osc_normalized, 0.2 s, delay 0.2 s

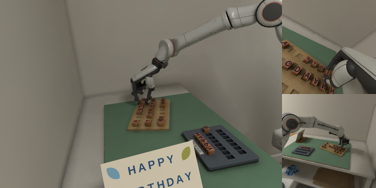R 626 -479 47, 3 -2 -100, 90 -43 4, 8, tips 22 44 176, 22 85 178, 9 62 105, -14 58 93, -31 55 85. Base. Camera 890 456 431, -25 -91 -34, -95 30 -9

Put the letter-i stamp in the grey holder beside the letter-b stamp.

[-0.001, -0.001, 0.023, 0.000, 0.000, 0.000, 1.00, 0.000, 0.043, -0.017, 0.007, -0.060, -0.023, 0.001, 0.000, -0.026, 0.000, 0.000, -0.019, 0.004, 0.006, -0.020, 0.000, 0.000, 0.000]
